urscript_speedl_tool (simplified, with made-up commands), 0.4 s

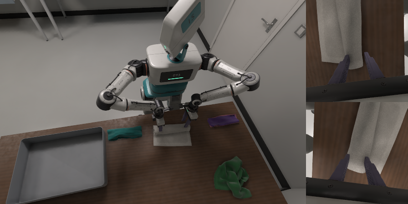R 114 1030 406, 13 99 -11, 20 -13 -97, 45. L 303 1033 441, -7 98 -20, -20 18 96, 45. Base. Camera 1888, 5 86 51, 100 -6 0

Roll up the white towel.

right: speedl(in_tool([-0.008, -0.008, 0.073, 0.02, 0.00, 0.00]), a=5)
right: rq_move(172)
left: speedl(in_tool([-0.007, 0.009, 0.077, 0.00, 0.00, 0.00]), a=5)
left: rq_move(166)
set_base([0.000, 0.000, 0.000])
